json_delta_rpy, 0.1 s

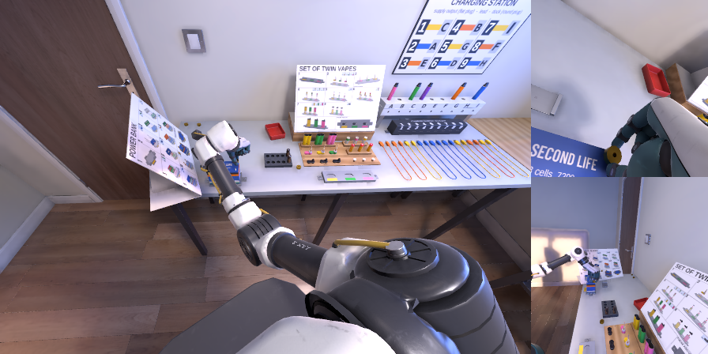R 615 -255 101, 0 -1 -100, 71 -70 0, 7, tips 11 31 125, 17 61 125, 7 45 69, -10 41 62, -21 40 57. Base. Head -32 47. Camera 77 -45 646, 55 -36 -75, -53 -85 2

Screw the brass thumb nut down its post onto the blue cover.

{"arm": {"grip": 0.13, "thumb": {"thumb_x": -0.2, "thumb_y": -1.5, "thumb_z": 0.1}, "index": {"index_x": 0.5, "index_y": 1.6, "index_z": 0.1}}}
